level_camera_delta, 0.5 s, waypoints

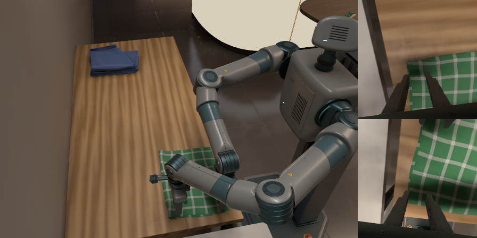R 170 1122 715, 0 100 4, -20 -4 98, 40. L -1 1121 692, 0 100 4, -20 -4 98, 40. Base. Camera 1972, 0 68 73, 100 0 0

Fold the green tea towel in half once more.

R501500481500500500500 L502500484500500501500 B500500500
